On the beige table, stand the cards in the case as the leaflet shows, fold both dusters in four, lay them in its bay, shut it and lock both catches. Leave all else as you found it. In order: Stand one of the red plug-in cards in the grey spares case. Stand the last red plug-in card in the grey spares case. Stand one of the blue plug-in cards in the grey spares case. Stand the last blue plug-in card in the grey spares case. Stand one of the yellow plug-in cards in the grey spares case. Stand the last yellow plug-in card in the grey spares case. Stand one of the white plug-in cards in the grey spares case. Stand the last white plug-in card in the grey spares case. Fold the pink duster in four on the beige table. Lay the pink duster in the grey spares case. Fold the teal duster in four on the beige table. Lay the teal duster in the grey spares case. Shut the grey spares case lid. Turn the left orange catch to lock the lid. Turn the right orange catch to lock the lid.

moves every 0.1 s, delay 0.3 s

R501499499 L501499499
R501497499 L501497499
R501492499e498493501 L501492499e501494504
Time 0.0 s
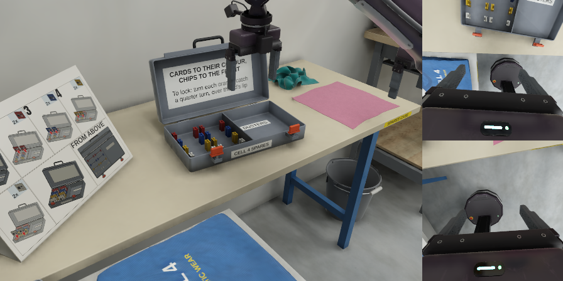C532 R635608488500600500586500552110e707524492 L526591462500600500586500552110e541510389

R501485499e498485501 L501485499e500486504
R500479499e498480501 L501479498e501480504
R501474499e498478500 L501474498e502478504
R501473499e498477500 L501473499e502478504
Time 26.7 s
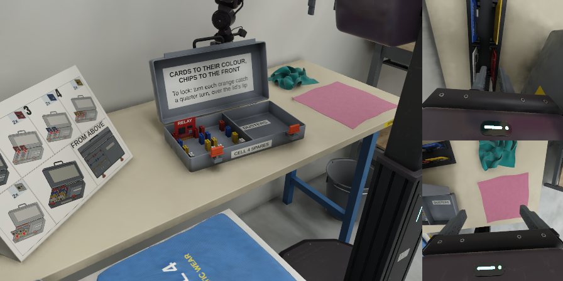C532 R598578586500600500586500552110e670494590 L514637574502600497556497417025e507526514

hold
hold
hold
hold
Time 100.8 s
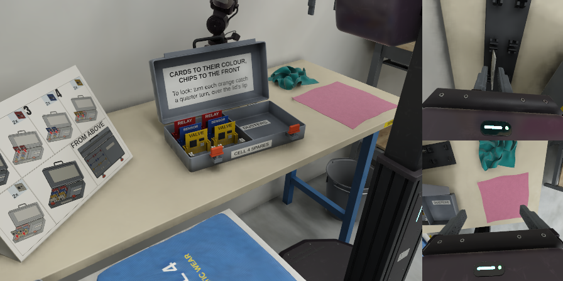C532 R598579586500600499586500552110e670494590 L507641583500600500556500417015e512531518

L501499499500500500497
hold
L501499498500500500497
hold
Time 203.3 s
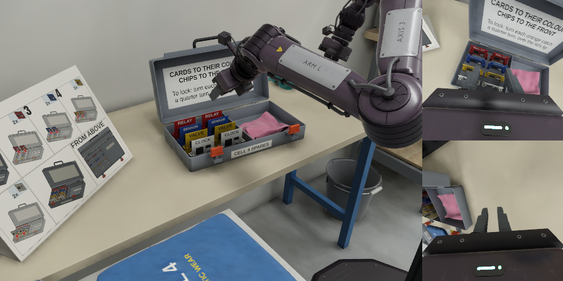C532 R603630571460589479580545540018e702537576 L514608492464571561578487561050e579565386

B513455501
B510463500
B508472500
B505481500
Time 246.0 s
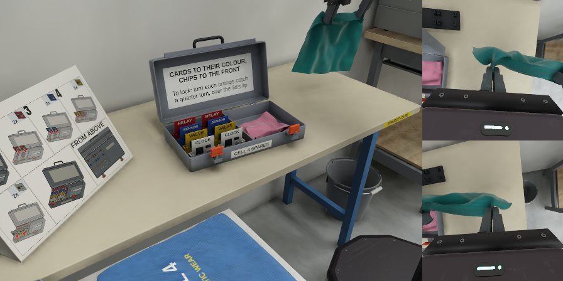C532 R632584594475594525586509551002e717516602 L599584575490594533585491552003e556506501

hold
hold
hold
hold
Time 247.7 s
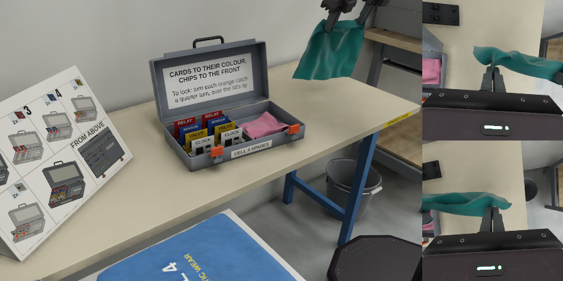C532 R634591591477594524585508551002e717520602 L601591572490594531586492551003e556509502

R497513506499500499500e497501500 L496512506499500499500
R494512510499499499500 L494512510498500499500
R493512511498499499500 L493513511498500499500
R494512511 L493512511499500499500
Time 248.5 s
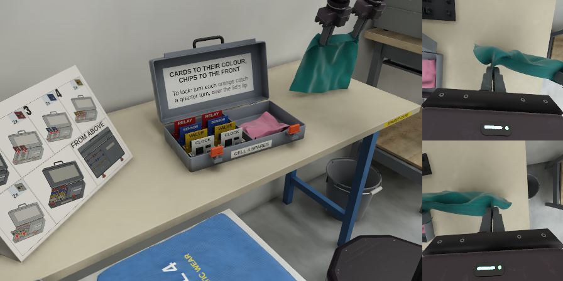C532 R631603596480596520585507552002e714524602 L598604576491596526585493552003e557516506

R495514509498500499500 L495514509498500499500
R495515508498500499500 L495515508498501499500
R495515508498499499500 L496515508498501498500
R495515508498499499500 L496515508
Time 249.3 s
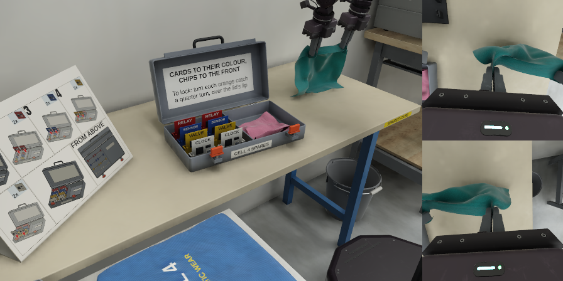C532 R626617605484598513585507551002e708531601 L593617585495598520586493551003e561524512

R494513510 L493513510499500499500
R494513510499500500500 L494513510499500499500
R494512511499500500500 L494513510
R494512510499499499500 L494513511499500500500e512506512
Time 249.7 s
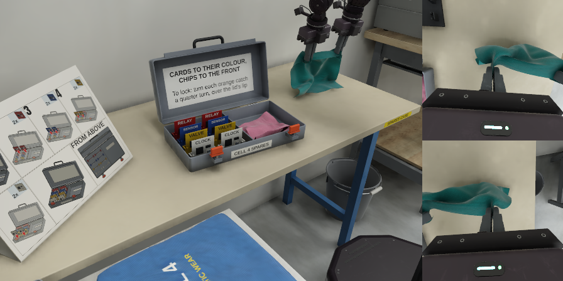C532 R623624609485598511586507551002e703533600 L590624590497598518586493551003e564527516

R494512510 L494511511e513504513
R495510508 L496509508500500499500
R497506505500500500500 L497506505500500499500
R500502502 L498503501
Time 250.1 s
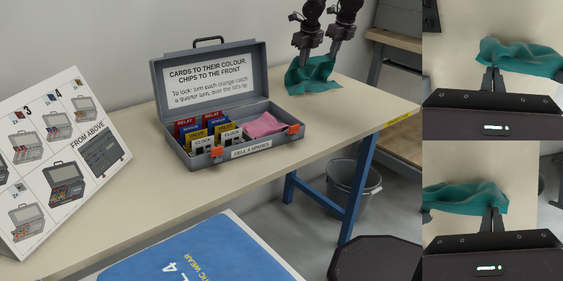C532 R620630614486599509585507552002e698535598 L587630595498599516586494551003e568529520

hold
hold
hold
hold
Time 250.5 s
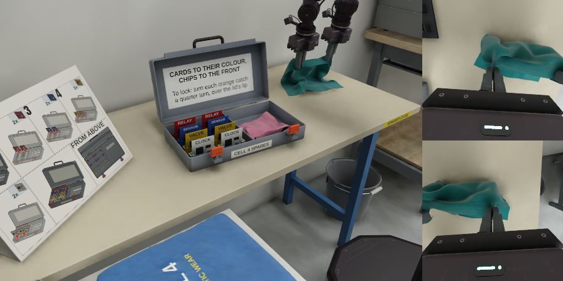C532 R618632617487599509585507551002e696536597 L585633597499599515586493551003e569531521

R500500499
L501499499
R501497498 L501496499
R502491498 L501491499
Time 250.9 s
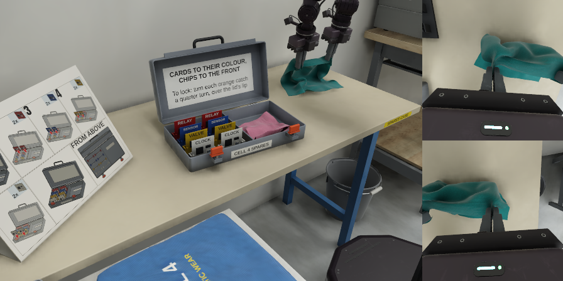C532 R618632617487599509585507551002e696536597 L585632597499599515586493551003e569531521

R502484499 L501484498500500501500
R502478499501500500500 L501478498
R501474498 L501474498501500501500
R502473498501500500500 L501473498
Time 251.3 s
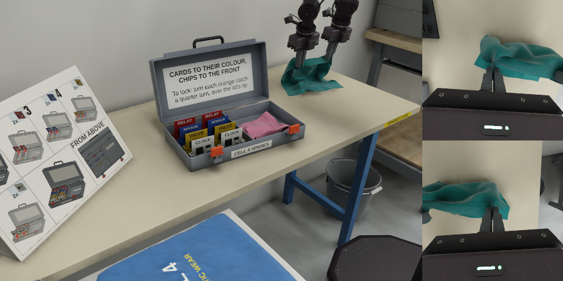C532 R618630617487599509585507552002e697535597 L586630597499599515586493551003e568529521

R502472498 L501473497500500501500
R502473499501500500500e499485502 L501473498500499501500e499485501
R501474499501500500500 L501474499501499501500
R501475499501500500500 L500475499
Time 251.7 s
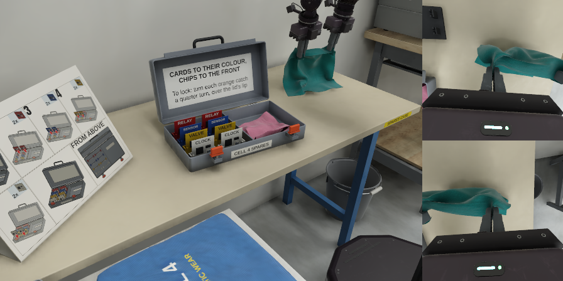C532 R619619617486599510585507552002e699530599 L586619597497599517586494551003e566523519

R500477500501500500500 L500477500
R500481501 L500481500
R500484501 L499484501
R499484501 L499485502
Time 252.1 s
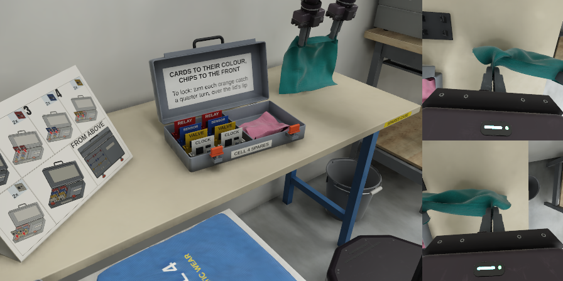C532 R619608617486598512586506551002e700524600 L586608597496598517585495552003e565518518

R499484502e494490498 L499485502
R500485502e494486498 L499484501
R499485501e495488498 L499484501
R499485501e494494498 L500485501500500501500
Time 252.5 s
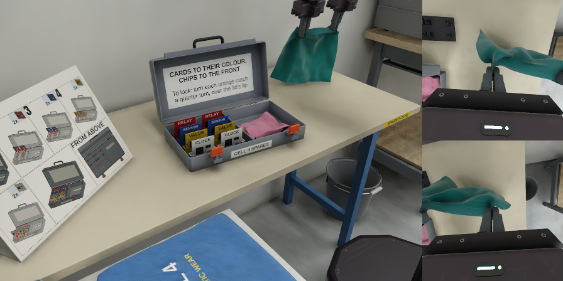C532 R618600618486598512586506552002e700520600 L585601598496598517585495552003e565514518

R501489499 L501489500
R504498495 L503498495
R506507492 L506508491
R507514489 L507514488
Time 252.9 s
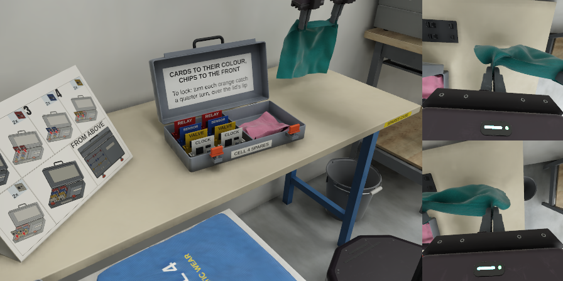C532 R618594619486598512586506552002e699516599 L584594599495598517585495552003e566511518

R507516487 L507516487
R508516486 L507516487e496506496
R508517486 L508516486
R509517486 L509516486
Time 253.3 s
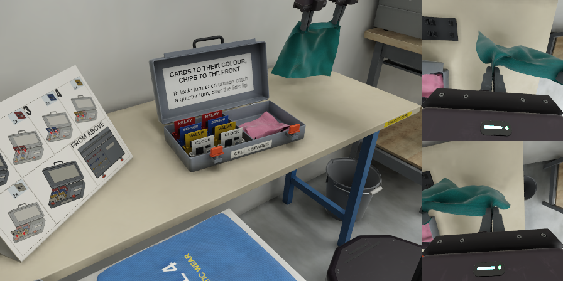C532 R620598615486598512585506552002e702519600 L587598595495598517585495552003e564514516

R509517485 L509517485
R510517484 L510518484
R510518484 L510518484
R510518483 L510518483
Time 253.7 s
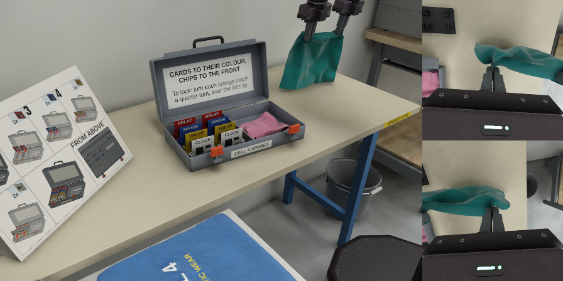C532 R623606609486598512586506552002e705523601 L590606590495598517585495552003e562517514

R510518483 L510517483
R511518483 L510518482
R510517483e503507500 L510518483e498507497
R510518483e503506500 L510518483
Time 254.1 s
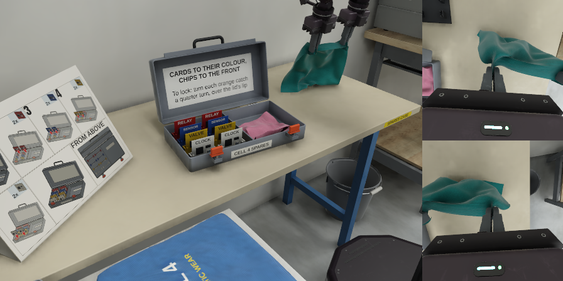C532 R627614603486598512586506551002e708528601 L594614583495598517585495552003e560522512

R510517483 L510517483
R510517483 L510517483
R510518483 L510518483
R510518484 L510518483
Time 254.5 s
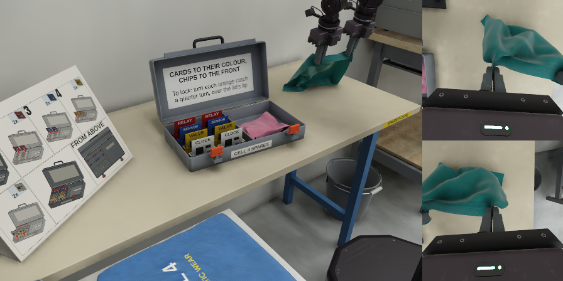C532 R632623595486598512586506551002e710531601 L598623575495598517585496552003e560526510

R511518483 L510517483
R511517483 L510516483
R511516483 L510516483e500508499
R509514483 L510514483e500507499
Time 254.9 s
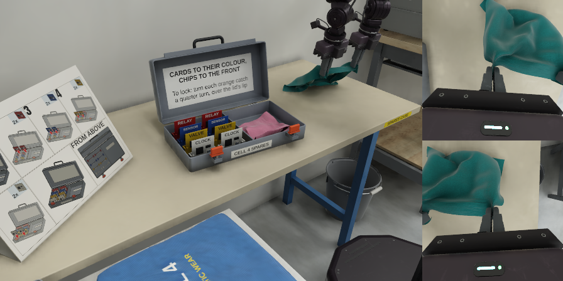C532 R636631588486598512586506551002e711537600 L603631568495598517585495552003e559531509

R509512483 L510512484e501508499
R510511484 L510512484e501508499
R510511484 L510511484e501508499
R510511483 L510511484e500512496
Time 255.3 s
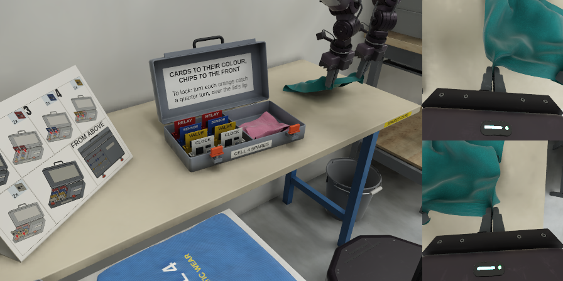C532 R640638581486598512586505551002e713541599 L607638561495598517585495552003e559534508

R510511483 L510511483e499516492
R510511483 L510511483e499517491
R510511483 L510511483e500513494
R510511484 L510511484e501511496
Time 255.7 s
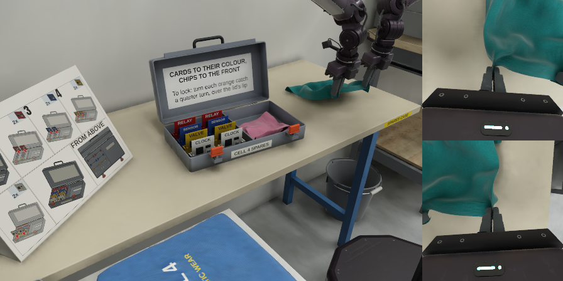C532 R644643574487598512586505551002e714544598 L611643554495598517585495552003e559540506

R510510484 L510510484e501515492
R510510484 L510510483e500517489
R509508484e506514495 L509508484
R508506485e510517493 L509506486
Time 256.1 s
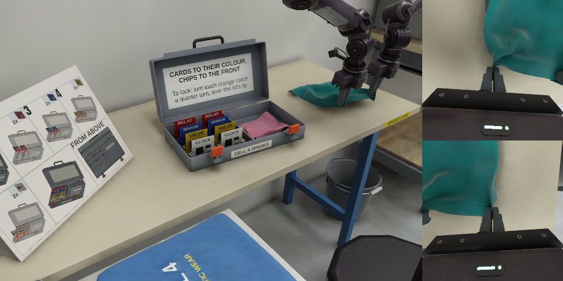C532 R649648567487598512586505551002e714548597 L615648547495598517585495552003e560546503

R508505487e509514494 L509505487e501511491
R508505487e507511495 L508505487e500514487
R508504488e508511495 L507504488
R506502490e508510495 L506502491
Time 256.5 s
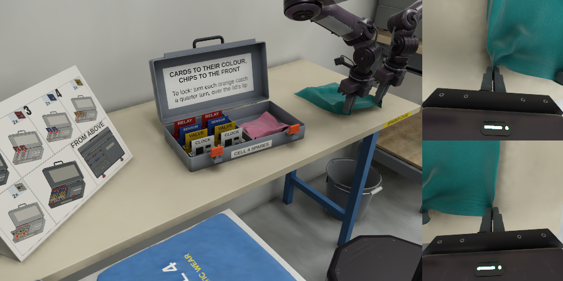C532 R652652561487598512586505551002e717554595 L619652541495598517585495552003e560551500

R503501494e505507496 L504501494
hold
R501500499
L500500499
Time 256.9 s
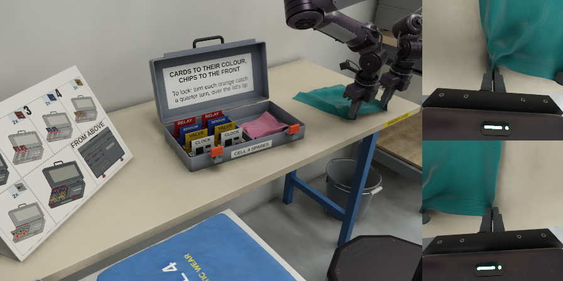C532 R655654556486598512586506551002e720559592 L622653536495598517585495552003e561554497

hold
hold
R501502499499500499500 L501501499498500500500
R501504500498500497500 L501504499497500500500
R500505500498500496500 L501505500496500500500
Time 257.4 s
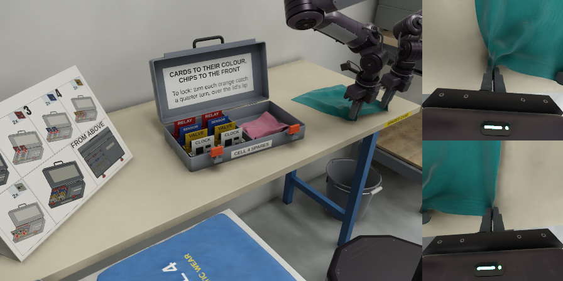C532 R655654556487598512586505551002e720559592 L622654536495598517585495552003e561554497

R500505499498500496500 L500504499495500500500
R501504499498500496500 L500505499495500500500
R501504499498500496511 L500505499496500500511
R502502500 L499502498
